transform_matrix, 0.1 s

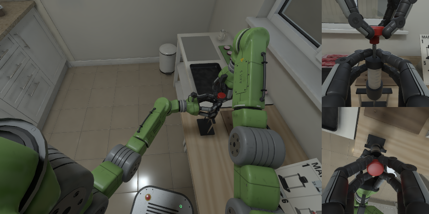R 562 -155 305, -1 0 -100, -81 -58 1, 10, tips 19 -12 146, 18 13 145, -18 14 146, -18 -14 145. L 558 -152 242, 28 -96 0, -96 -28 0, 2, tips 18 7 146, 18 -12 146, -18 -22 146, -18 20 146. Base. Camera 103 16 811, 55 13 -82, 22 -97 0
right matrix: 0.581 -0.814 -0.010 0.562 -0.814 -0.581 0.000 -0.155 -0.006 0.008 -1.000 0.305; gripper: 0.010; thumb: 0.019 -0.012 0.146; index: 0.018 0.013 0.145; middle: -0.018 0.014 0.146; ring: -0.018 -0.014 0.145
left matrix: -0.003 -0.961 0.277 0.558 0.002 -0.277 -0.961 -0.152 1.000 -0.002 0.003 0.242; gripper: 0.002; thumb: 0.018 0.007 0.146; index: 0.018 -0.012 0.146; middle: -0.018 -0.022 0.146; ring: -0.018 0.020 0.146
base: 0.000 0.000 0.000

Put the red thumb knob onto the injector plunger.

right matrix: 0.114 -0.993 -0.010 0.562 -0.994 -0.114 0.006 -0.155 -0.007 0.009 -1.000 0.303; gripper: 0.000; thumb: 0.019 -0.005 0.142; index: 0.018 0.003 0.141; middle: -0.018 0.002 0.141; ring: -0.018 -0.003 0.142
left matrix: -0.001 -0.961 0.278 0.558 0.002 -0.278 -0.961 -0.152 1.000 0.000 0.002 0.242; gripper: 0.000; thumb: 0.018 -0.006 0.141; index: 0.018 0.004 0.139; middle: -0.018 -0.004 0.140; ring: -0.018 0.005 0.141
